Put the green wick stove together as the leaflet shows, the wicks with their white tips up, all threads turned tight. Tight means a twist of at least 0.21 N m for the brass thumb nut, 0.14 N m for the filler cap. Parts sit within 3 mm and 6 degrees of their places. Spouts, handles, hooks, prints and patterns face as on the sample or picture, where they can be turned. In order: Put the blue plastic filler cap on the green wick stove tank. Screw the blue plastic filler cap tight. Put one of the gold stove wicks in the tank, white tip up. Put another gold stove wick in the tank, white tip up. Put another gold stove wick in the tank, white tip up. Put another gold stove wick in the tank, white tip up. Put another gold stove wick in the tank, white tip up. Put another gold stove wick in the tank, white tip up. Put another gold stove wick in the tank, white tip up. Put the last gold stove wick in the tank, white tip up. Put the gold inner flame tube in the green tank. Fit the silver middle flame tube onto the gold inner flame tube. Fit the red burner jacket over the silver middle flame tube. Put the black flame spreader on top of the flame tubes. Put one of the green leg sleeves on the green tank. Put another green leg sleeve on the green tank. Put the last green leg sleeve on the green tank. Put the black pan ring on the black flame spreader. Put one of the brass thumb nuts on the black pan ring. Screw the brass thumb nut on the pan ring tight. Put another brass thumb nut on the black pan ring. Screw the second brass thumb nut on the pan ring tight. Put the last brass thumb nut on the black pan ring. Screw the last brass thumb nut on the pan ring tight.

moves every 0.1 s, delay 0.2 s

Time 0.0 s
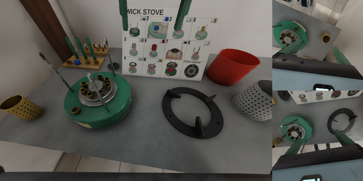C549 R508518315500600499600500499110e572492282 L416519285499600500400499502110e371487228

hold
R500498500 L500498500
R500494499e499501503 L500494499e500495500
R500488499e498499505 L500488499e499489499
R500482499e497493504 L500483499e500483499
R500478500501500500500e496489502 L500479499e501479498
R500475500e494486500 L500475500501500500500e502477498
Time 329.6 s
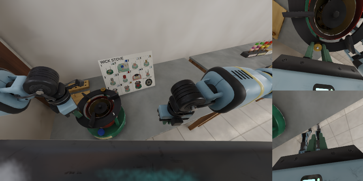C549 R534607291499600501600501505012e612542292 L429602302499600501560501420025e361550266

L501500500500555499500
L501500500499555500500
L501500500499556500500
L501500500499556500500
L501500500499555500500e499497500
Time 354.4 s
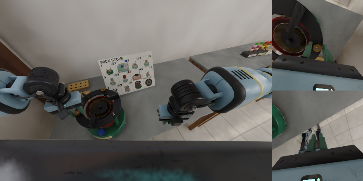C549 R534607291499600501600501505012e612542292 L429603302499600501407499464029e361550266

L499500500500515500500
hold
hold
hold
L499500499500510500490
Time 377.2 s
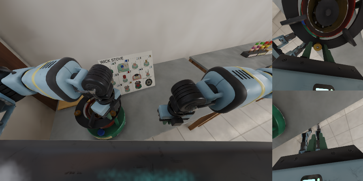C549 R534607291499600501600501505012e612542292 L472600300499600500549500587035e395551300

L500500499500545500500e500495500
L500500499500554500500
L500500499499555500500
L500500499499555500490
L499500499499556500500e499497500
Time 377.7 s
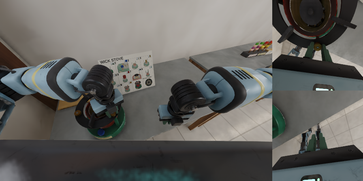C549 R534607291499600501600501505012e612542292 L472601301499600501589500546026e395550300

L499500499500556500500
L499500499499555500500
L499500499499555500500e499497500
L499500499499555500500
L499500499499555500500
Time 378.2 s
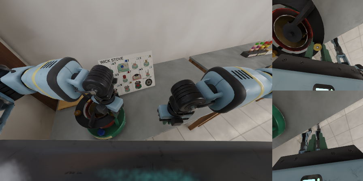C549 R534607291499600501600501505012e612542292 L472601301499600501584501446026e395549300

L499500499499555500500
L499500499499556500500e499496500
L499500500499556500500
L499500500499555500500
L499500500499554500500
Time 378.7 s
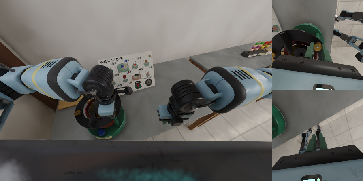C549 R534607291499600501600501505012e612542292 L472601300499600501496501400025e395548301

L499500500499555500500e499497500
L499500500499555500500
L499500500499555500500
L499500500499555500500
L499500500499556500500e500496500
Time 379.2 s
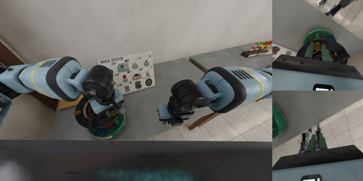C549 R534607291499600501600501505012e612542292 L472601300500600501412500453025e395547301

L499500500500555500500
L500500500500555500500
L500500500499555500500
L500500500499555500500e500497500
L500500500500552500500
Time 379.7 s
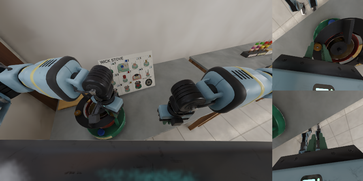C549 R534607291499600501600501505012e612542292 L472601300499600501415499552025e395547301

L500500500500533500500
hold
hold
hold
L500500500500498500510
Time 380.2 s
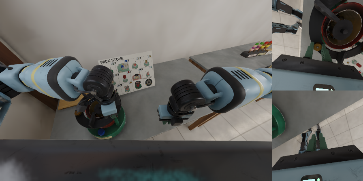C549 R534607291499600501600501505012e612542292 L472601301499600501469499595025e395546301

L500500500500492500500
L500500500500474500500
L500500500500455500500
L500500500500447500500e499499500
L500500500500445500500
